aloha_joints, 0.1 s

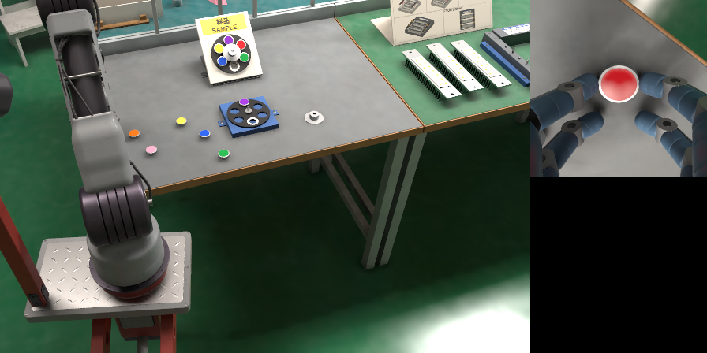R joints -15 39 106 0 35 -35, 827 141 18, 0 0 -100, 65 76 0, 30, tips 18 -22 146, 18 24 146, -18 22 146, -18 -22 146. Torso joints 366. Base. Camera -435 -231 1084, 69 -6 -72, -8 -100 1
[-0.260, 0.675, 1.847, -0.003, 0.615, -0.603, 0.24, 0.018, -0.022, 0.146, 0.018, 0.024, 0.146, -0.018, 0.022, 0.146, -0.018, -0.022, 0.146, 0.366, 0.000, 0.000, 0.000]

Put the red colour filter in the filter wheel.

[-0.258, 0.662, 1.845, -0.003, 0.630, -0.605, 0.10, 0.018, -0.014, 0.143, 0.018, 0.011, 0.142, -0.018, 0.010, 0.142, -0.018, -0.010, 0.142, 0.366, 0.000, 0.000, 0.000]
